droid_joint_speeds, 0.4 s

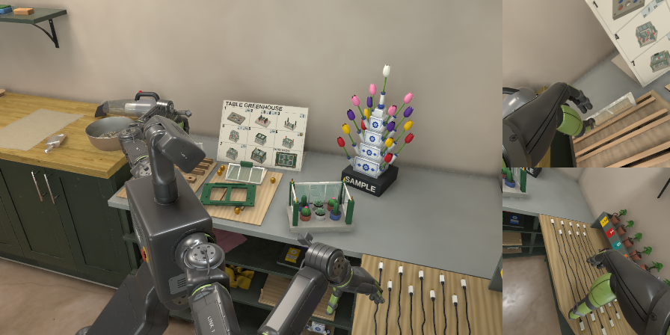R joints 90 105 -62 127 -88 78 -156, 332 -417 255, 0 0 -100, 100 0 0, 96, tips 15 -12 123, 21 106 124, 4 106 125, -13 107 122, -28 104 102. L joints 116 95 -109 51 83 -57 2, 316 819 137, 1 0 -100, -70 -71 0, 17, tips 15 -31 124, 23 -63 126, 6 -63 125, -10 -40 66, -22 -39 59. Torso joints 367. Base. Camera -181 -924 1065, 38 76 -53, 89 -45 -1

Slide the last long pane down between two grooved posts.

[0.00, 0.00, 0.00, 0.00, 0.00, 0.00, 0.00, 0.00, 0.000, 0.000, 0.000, 0.000, 0.000, 0.000, 0.000, 0.000, 0.000, 0.000, 0.000, 0.000, 0.000, 0.000, 0.000, -0.02, 0.00, -0.03, 0.00, 0.03, 0.04, 0.00, 0.82, 0.000, 0.000, 0.000, 0.000, 0.000, 0.000, 0.000, 0.000, 0.000, 0.000, 0.000, 0.000, 0.000, 0.000, 0.000, 0.000, 0.000, 0.000, 0.000]
